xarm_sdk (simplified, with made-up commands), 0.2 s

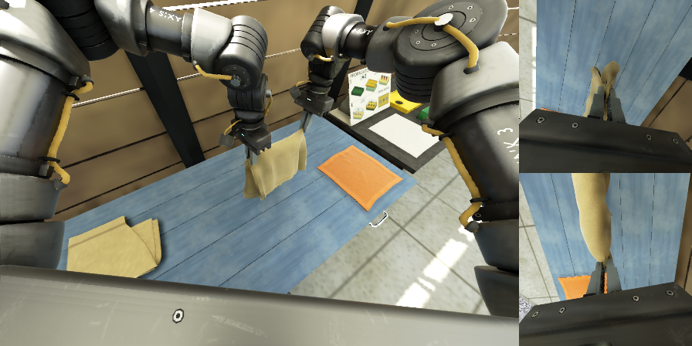R 644 -108 1124, -10 10 -99, 71 71 0, 6. L 478 60 1124, 0 0 -100, 71 70 0, 7. Base. Head 5 52. Camera 126 6 1511, 61 5 -79, 9 -100 0
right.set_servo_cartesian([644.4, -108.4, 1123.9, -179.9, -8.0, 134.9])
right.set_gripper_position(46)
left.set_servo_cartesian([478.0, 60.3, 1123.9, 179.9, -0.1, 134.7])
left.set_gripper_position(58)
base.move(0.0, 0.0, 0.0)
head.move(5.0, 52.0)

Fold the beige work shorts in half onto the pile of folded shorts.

right.set_servo_cartesian([644.6, -107.5, 1124.7, -179.9, -7.9, 135.1])
right.set_gripper_position(35)
left.set_servo_cartesian([477.2, 61.6, 1124.7, 179.9, -0.1, 135.3])
left.set_gripper_position(6)
base.move(0.0, 0.0, 4.8)
